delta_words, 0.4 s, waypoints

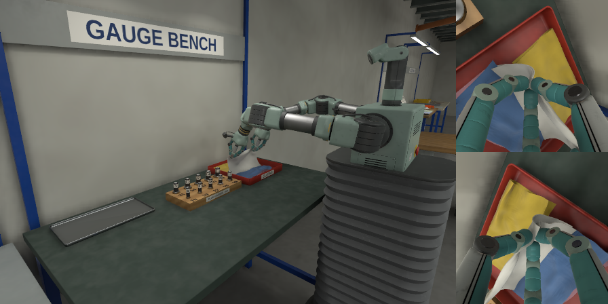R 156 396 1548, -36 87 32, 65 49 -58, 5, tips 0 -8 146, 9 7 147, -10 7 147. L 22 393 1396, -36 87 33, -65 -49 58, 4, tips 0 7 146, 10 -7 147, -9 -7 147. Base. Camera 1372, 0 26 97, 100 0 0

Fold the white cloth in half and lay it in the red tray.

R left 14 down 12 away 12 tipaway 2 tipleft 2 close 5t500505497i500497499m501498499 L left 14 down 11 away 12 tipaway 2 tipleft 2 close 4t500495497i499502500m501502500 B500500500
